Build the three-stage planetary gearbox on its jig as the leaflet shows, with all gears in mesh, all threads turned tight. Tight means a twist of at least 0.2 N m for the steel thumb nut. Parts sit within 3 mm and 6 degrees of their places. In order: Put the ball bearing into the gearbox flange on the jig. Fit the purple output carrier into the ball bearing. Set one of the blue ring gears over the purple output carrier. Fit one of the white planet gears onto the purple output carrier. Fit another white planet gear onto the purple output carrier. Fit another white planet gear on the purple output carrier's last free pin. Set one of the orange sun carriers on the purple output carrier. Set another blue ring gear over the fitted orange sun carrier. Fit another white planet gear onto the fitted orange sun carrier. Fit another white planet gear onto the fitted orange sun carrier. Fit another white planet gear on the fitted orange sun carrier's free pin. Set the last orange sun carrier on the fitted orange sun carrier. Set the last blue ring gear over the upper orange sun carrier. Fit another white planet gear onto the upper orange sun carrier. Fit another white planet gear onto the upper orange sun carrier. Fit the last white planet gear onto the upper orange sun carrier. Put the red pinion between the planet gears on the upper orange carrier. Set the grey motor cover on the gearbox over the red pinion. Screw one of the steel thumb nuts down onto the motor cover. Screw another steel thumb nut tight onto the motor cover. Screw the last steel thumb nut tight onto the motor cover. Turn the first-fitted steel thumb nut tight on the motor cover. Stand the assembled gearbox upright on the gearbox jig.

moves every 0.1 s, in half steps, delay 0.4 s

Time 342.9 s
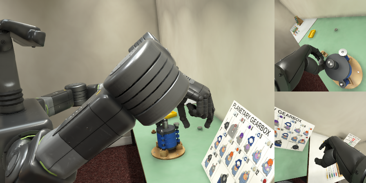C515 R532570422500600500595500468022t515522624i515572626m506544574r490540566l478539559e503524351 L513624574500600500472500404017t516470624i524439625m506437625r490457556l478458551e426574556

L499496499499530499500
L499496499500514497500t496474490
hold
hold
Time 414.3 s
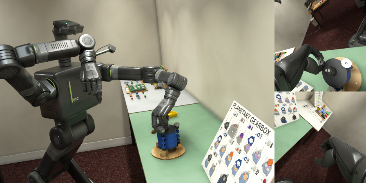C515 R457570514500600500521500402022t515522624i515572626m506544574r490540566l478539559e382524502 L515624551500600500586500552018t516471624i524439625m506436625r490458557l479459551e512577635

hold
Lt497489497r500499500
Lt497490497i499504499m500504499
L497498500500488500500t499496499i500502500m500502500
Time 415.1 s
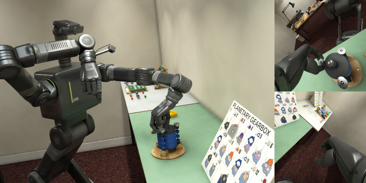C515 R457570514500600500521500402022t515522624i515572626m506544574r490540566l478539559e381524502 L515624551500600500599500517019t516471624i524439625m506436625r490457556l478458551e504575618

L499498504499392501500t500502500e536492610
L497496503499398501500i499498500m500499500e526468586
L497496503499406501500
L497498503499416501500e508450544
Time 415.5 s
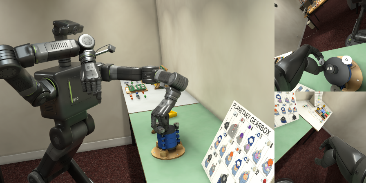C515 R457570514500600500521500402022t515522624i515572626m506544574r490540566l478539559e381524502 L515624551501600501581498559023t516473625i524436626m506434625r490458556l478458551e511577631

L499498501497420500500t502501500
L500498503499422499500
L499500501500420500500t500500499i500499500r500500503l501502502e498488496
L499498501500414500500t499499500r500501504l500502505e500530486
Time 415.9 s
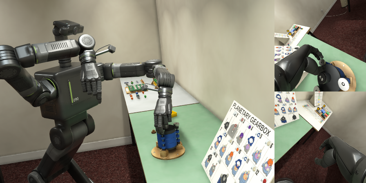C515 R457570514500600500521500402022t515522624i515572626m506544574r490540566l478539559e381524502 L515624551500600501525499597026t515475625i523434626m506433625r490458556l478458551e517572649

L500498500500406500500r500503505l500501504
L501498501500398500500r500501506l500501503
L500494500500392500500
L499496501500396500500r500499503l500500502
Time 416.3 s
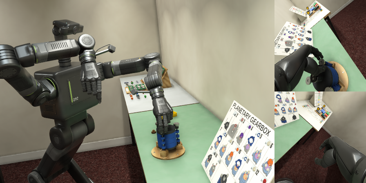C515 R457570514500600500521500402022t515522624i515572626m506544574r490540566l478539559e381524502 L515624551500600501478500597027t516475625i523433626m506433625r490458557l478459551e517564652

L500498503501408499500r500500502l501500502
L500498503501438499500r500500502
Ll500500502
Ll500500502
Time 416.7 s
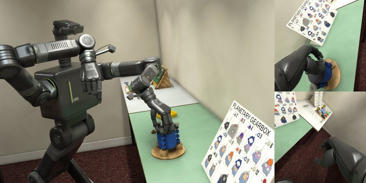C515 R457570514500600500521500402022t515522624i515572626m506544574r490540566l478539559e381524502 L515624551499600500421499561027t516474625i523433626m506433625r490460564l478461556e515568643

hold
hold
hold
Lt499497500i500503500m500502500
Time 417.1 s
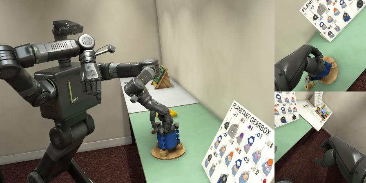C515 R457570514500600500521500402022t515522624i515572626m506544574r490540566l478539559e381524502 L515623551500600500402500521027t516474625i523433626m506433625r490460566l479461558e512569633

L500498503500504500500t499494500i500507500m500505500
L500498503500508500500t500494500
L500498503500510500500t500499499i500507499m500505500
L500498503500514500500t500495499i500503499m500501499
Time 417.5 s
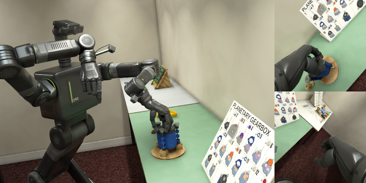C515 R457570514500600500521500402022t515522624i515572626m506544574r490540566l478539559e381524502 L515624551500600500402500521027t515474625i523433626m506433625r490460566l479461559e512569633

L500500503500524500500t500490497i500504498m500503498r500500498l500500499e508492521
L499500504500546500500t500485496i499505498m500504498r500500497l501500497
L499498504500568500500t500485496
L500498503499590501500i499506498m500505498r500500497
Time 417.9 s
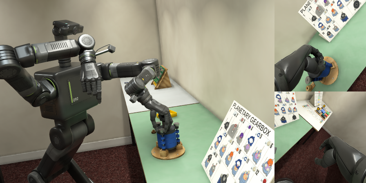C515 R457570514500600500521500402022t515522624i515572626m506544574r490540566l478539559e381524502 L515623551500600500404500527021t515473625i524438626m506436626r490460566l479461559e512569634

L500498503499604501500r500500497l501500498e517502575
L500498503497604500500l500500498e511492558
L501496501497592500500r500500497l500500498
L501496501497586500500r500500497l500500498
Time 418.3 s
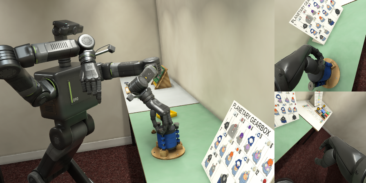C515 R457570514500600500521500402022t515522624i515572626m506544574r490540566l478539559e381524502 L515624551500600501419499559019t516471624i524438625m507436625r490460563l479461557e514568641

L501498501497582500500
L501498501497582500500r500499497l500499498
L500498500499584501500e495526476
L500498500500592500500
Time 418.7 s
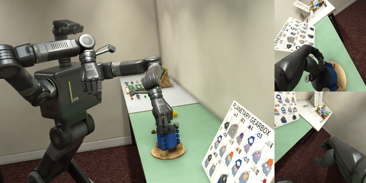C515 R457570514500600500521500402022t515522624i515572626m506544574r490540566l478539559e381524502 L515624551500600501467499595019t516471625i524439625m507436625r490460561l479461555e517568652

L500496500500598500500
L500498500499606501500r499499499l500499499
L499498501499614501500e461504385
L496498502499610501500
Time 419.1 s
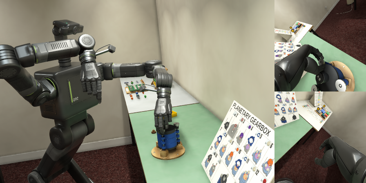C515 R457570514500600500521500402022t515522624i515572626m506544574r490540566l478539559e381524502 L515624551500600501531499595019t516471625i524438625m507436625r491459557l479460552e517573651

L497498500500600500500r500498499l500499500
L496496502500570500500
L494496503501536501500
hold
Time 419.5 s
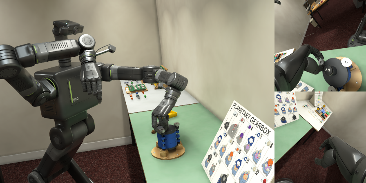C515 R457570514500600500521500402022t515522624i515572626m506544574r490540566l478539559e381524502 L515624551500600500587500549019t516471625i524438625m507436625r490458556l478459551e512577634

L496498502
Lt498487496
hold
L497496500500496500500t498491498i499505499m500504499
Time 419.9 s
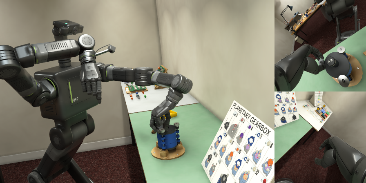C515 R457570514500600500521500402022t515522624i515572626m506544574r490540566l478539559e381524502 L515624551500600500599500511019t516471625i524438625m507436625r490457556l478458551e502575616

L497496500500484500500t500497500i500501500m500501500
L497498500500464500500t500501500i500499500m500499500
L496498502500434500500t500501500i500498500m500499500e553510592
L497498503500408500500t500501500i500498500m500498500
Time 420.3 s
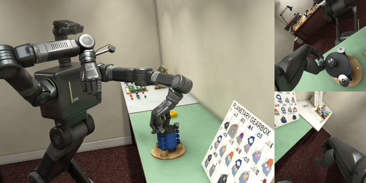C515 R457570514500600500521500402022t515522624i515572626m506544574r490540566l478539559e381524502 L515624551500600500599500511019t516471624i524438625m507436625r490457556l478458551e501575615

L499498504499394501500t500502500i500498500m500497500
L499496504499388501500i500498500e538492617
L497496503497396500500m500499500e526466594
L497496503497406500500i500498500r500501502l500501501
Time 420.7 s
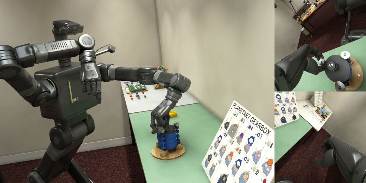C515 R457570514500600500521500402022t515522624i515572626m506544574r490540566l478539559e381524502 L515624551501600501594499534022t516473625i525436626m507435625r490457556l478458551e507576625

L497500503499414501500e508448541
L499498501499418501500
L501498501500422500500r500500502l501501502
L499498501500422500500i499499500r500501504l501501504e498490496
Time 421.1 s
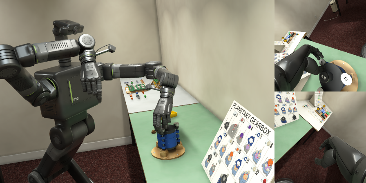C515 R457570514500600500521500402022t515522624i515572626m506544574r490540566l478539559e381524502 L515624551501600501539499592026t515474625i524434626m507433625r490457556l478458551e516574647

L499498501500414500500t499499500l501501503e500534486
L500498500500406500500r500500504e498544473
L501498501500396500500r500500503l500500502
L500496500499390499500m499499500
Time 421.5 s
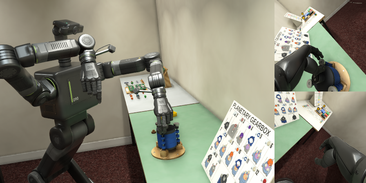C515 R457570514500600500521500402022t515522624i515572626m506544574r490540566l478539559e381524502 L515624551500600501484499599027t516475625i524433626m507433625r490458558l478460553e517563652

L500496500500394497500r500500502
L500498503501406499500l500500502e474498423
L500498503503438500500r500501502
L500496503501470499500
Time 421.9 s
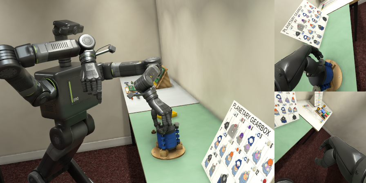C515 R457570514500600500521500402022t515522624i515572626m506544574r490540566l478539559e381524502 L515624551499600500427499568027t515474625i524432626m507433625r490459563l478460556e516569647

Ll501500501
L499498504
Ll501501501
hold
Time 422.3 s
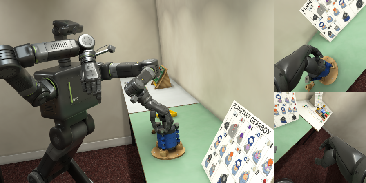C515 R457570514500600500521500402022t515522624i515572626m506544574r490540566l478539559e381524502 L515624551500600500402500520027t515474625i524432626m506432625r490459565l478460558e512569633

Lt500496499i500503499m500501500
L500498503500502500500t500493499i500506499m500505500
L500498503500504500500
L500498503499506501500t500500499i500504500m500505500
L500498503499508501500t500498499i500499500m500501499
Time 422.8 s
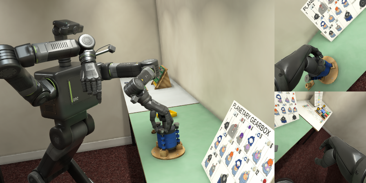C515 R457570514500600500521500402022t515522624i515572626m506544574r490540566l478539559e381524502 L515624551500600500402500518027t515474625i524432626m506432625r490460566l479461560e511569632

L500498503500514500500t500493499i500501500m500502499r500500499l500500499
L500498503500522500500t501488497i499502499m500503498r500500497l500500497
L500498503500542500500t500493498i500502499m500502499l501500497
L500498503500564500500t500493498m500503499r500500497
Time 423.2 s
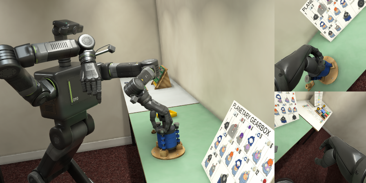C515 R457570514500600500521500402022t515522624i515572626m506544574r490540566l478539559e381524502 L515624551500600500402500521021t515472625i524437625m506435626r490460566l479461560e512569633

L500496503500586500500t499492498i500503499r500500497l501499497e520498566
L500496503499602501500t499490498m500504499
L500496503499604501500t498489497i499504499r500500497e513492562
L501496501497596500500m500505498r500500497l500500498
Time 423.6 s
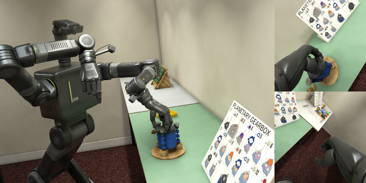C515 R457570514500600500521500402022t515522624i515572626m506544574r490540566l478539559e381524502 L515624551500600500407500537020t516470624i523436625m506435625r490460564l479461557e513569637

L500496500497588500500l500500498
L500498500497584500500t497490497r500499497l500500498
L500496500497582500500l500499498
L500496500499584501500e497526480
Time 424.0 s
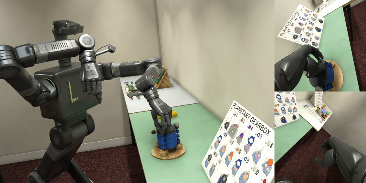C515 R457570514500600500521500402022t515522624i515572626m506544574r490540566l478539559e381524502 L515624551500600501449499586019t517470624i524437625m506436625r490460561l479460555e517569650

L499496501499586501500
L497496500499590501500t496490497r499499499l500499499e489520442
L497498500500598500500t500491498
L496498499500608500500r499498499
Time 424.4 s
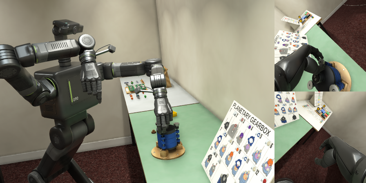C515 R457570514500600500521500402022t515522624i515572626m506544574r490540566l478539559e381524502 L515624551501600500506500600018t517470624i524437625m506436625r491459557l479460552e517572653

L494498500501612501500i499504499
L493498502501604501500t498492498i499506499
L492498503501582501500
L492498503501544501500t497492497
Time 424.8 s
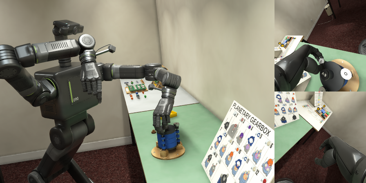C515 R457570514500600500521500402022t515522624i515572626m506544574r490540566l478539559e381524502 L516624551501600500563499578014t516467623i523437625m506439624r490458556l479459551e515576643

hold
hold
Lt497489497m501501500
Lt498491498i500505499
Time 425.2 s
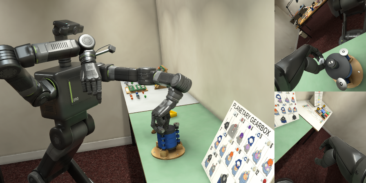C515 R457570514500600500521500402022t515522624i515572626m506544574r490540566l478539559e381524502 L515624551500600499598500521016t518468624i523435625m506439624r490457556l479458551e505576620

L496498504500498500500t499496500i500502500m500501500
L497498506500492500500t501500500i500499500m499500500
L497498506500478500500t501500500i500498500e522502535
L499500504500460500500t501501499i500497500m500498499
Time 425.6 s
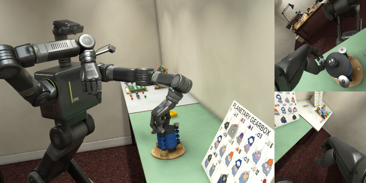C515 R457570514500600500521500402022t515522624i515572626m506544574r490540566l478539559e381524502 L515624551500600500599500515019t517470624i523436625m506438624r490457556l479458551e503575617

L499500504500430500500i500497500
L500498503500404500500e550506612
L500496503499394501500m500499500
L499496501497394500500e532476600
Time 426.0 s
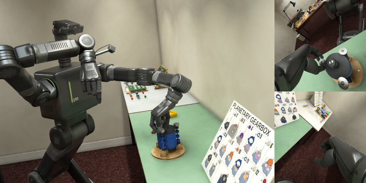C515 R457570514500600500521500402022t515522624i515572626m506544574r490540566l478539559e381524502 L515624551500600500598500521021t517473625i524435625m505437625r490457556l478458551e505576620

L497496500497400500500t500501500
L496496502497410500500t500501500m500499501r500501502l500501502
L499496501497418500500r500501503e505448535
L500496500499422501500t499501500m500498501r500501505l501501504
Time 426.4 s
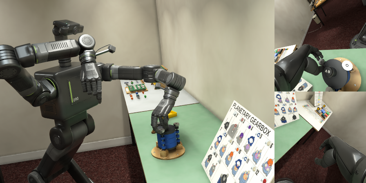C515 R457570514500600500521500402022t515522624i515572626m506544574r490540566l478539559e381524502 L515624551501600501570499572024t518473624i524432625m506435624r490457556l478458551e514576640

L500498500499422501500r500501504l501501504e499464504
L499500501500424500500r500501503e500508494
L499498501500418500500t499500500r500501503l500501502e500546483
L500496500500402500500m501499500r500501503l500500502e495552462
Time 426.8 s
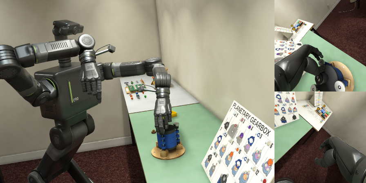C515 R457570514500600500521500402022t515522624i515572626m506544574r490540566l478540559e381524502 L514624551500600501520499598025t517474624i524432625m506434624r490457557l478459551e517568652

L503498500500390500500r500501503l500500502
L501496499499392499500t499500500r500500502
L500496500500412497500r500500502l500500502
L500496503501448499500
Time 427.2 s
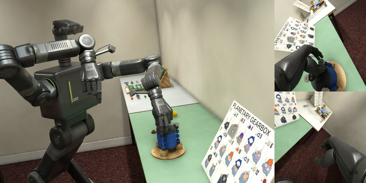C515 R457570514500600500521500402022t515522624i515572626m506544574r490540566l478540559e381524502 L514624551500600501460499592027t516474624i524432625m506433625r490459562l479461556e517568651

hold
Ll501500501
hold
hold
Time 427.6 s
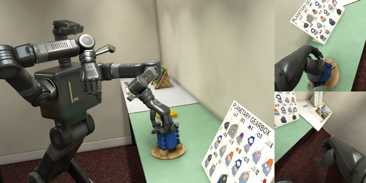C515 R457570514500600500521500402022t515522624i515572626m506544574r490540566l478540559e381524502 L515624550500600499410500544027t515474624i524432625m507432625r490460565l478461558e514572639

hold
hold
hold
hold
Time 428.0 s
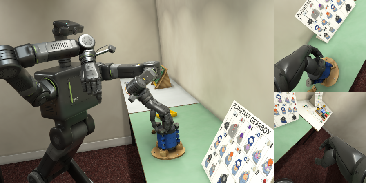C515 R457570514500600500521500402022t515522624i515572626m506544574r490540566l478540559e381524502 L515624551500600500407500536027t515474624i524432625m507432625r490460566l479461560e513572637

hold
hold
L500498503
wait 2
Lt500496501i500505500m500504501
L502500504
Lt500496500i500505500m500505500
Lt500498499i500501499m500501499
L500498503t501483495i499507498m499507497r500500499l500500499
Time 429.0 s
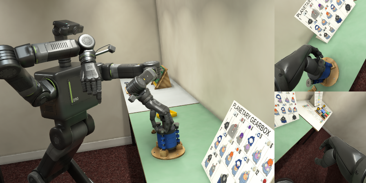C515 R457570514500600500521500402022t515522624i515572626m506544574r490540566l478540559e381524502 L515624551500600500407500537027t515474624i524432625m507432625r490460566l479461560e513572637

Lt503469488i498513495m499514494r500500497l500500497
Lt504459481i497519493m499519491
Lt504461481r500500497
Li497519492m499519491r500500497l501499498
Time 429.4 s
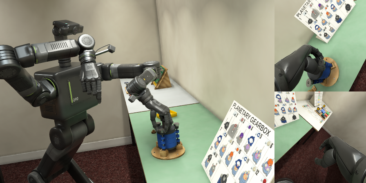C515 R457570514500600500521500402022t515522624i515572626m506544574r490540566l478540559e381524502 L515624551500600500407500537022t516473625i524437625m507436625r490460566l479461560e513572637

Lt503463482m499518491l501499498
Lt502465484i497517493m499517492r500500497l501499498
L502496504500508500500t501469487i498515494m500514493r500500497l500500498
L502496504500520500500t501471488i498514495m500513494l500500498
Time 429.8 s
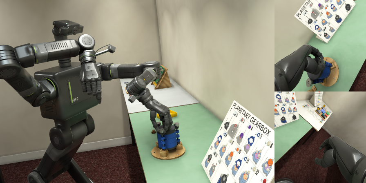C515 R457570514500600500521500402022t515522624i515572626m506544574r490540566l478540559e381524502 L515624551500600500407500537017t517470624i523438625m506437625r490460563l479461557e513572637

L502498504499532499500t501473490m501512495r500499497l500500498e508494524
L500498503499540499500t500474490i498513495l500499498
L500496503500534500500t498475491i498512496m501511496
L500496503499520501500t497475491m500510496r500499499l500499499
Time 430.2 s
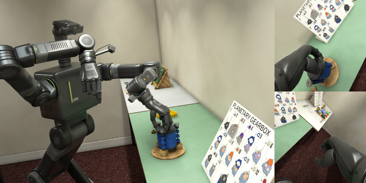C515 R457570514500600500521500402022t515522624i515572626m506544574r490540566l478540559e381524502 L515624551500600500408500540017t516470624i523438625m505438625r490460559l479460554e513572637

Ll500499499
L499498501t496475491m500509496r500499499
Lt495475491r500499499
L499498501500502500500
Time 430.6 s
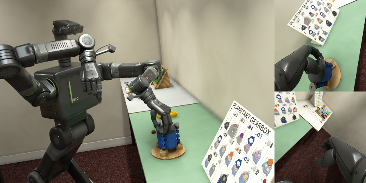C515 R457570514500600500521500402022t515522624i515572626m506544574r490540566l478540559e381524502 L515624551500600500420500559017t519470624i523437625m506438625r490459557l478459552e515572643

L499498501500512500500t495474490i499514495m500510496
L499496501500522500500
L499496501500518500500
hold
hold
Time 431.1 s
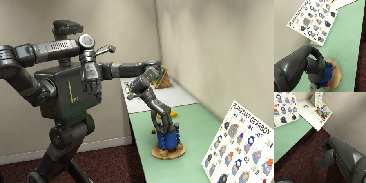C515 R457570514500600500521500402022t515522624i515572626m506544574r490540566l478540559e381524502 L515624551500600500421500561017t518470624i523437625m506438625r490458556l478458551e515572644

Lt495474490m500511495
hold
L500498503500508500500
L500498503500522500500
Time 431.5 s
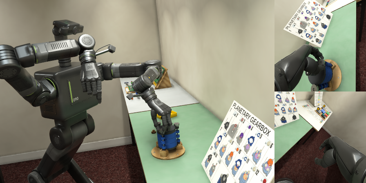C515 R457570514500600500521500402022t515522624i515572626m506544574r490540566l478540559e381524502 L515624551500600500427500568017t517470624i524438625m506438625r490457556l478458551e516572645

L500496503499532499500t496475491i498512496
L500496503499538499500e505496524
L500496503500530500500
L500496503500516500500
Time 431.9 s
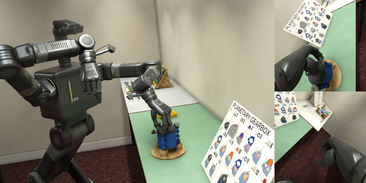C515 R457570514500600500521500402022t515522624i515572626m506544574r490540566l478540559e381524502 L515624551500600500428500570017t516470624i524438625m506438625r490457556l478458551e516572646

Lt496476491m500510495
hold
hold
L500498503499514501500
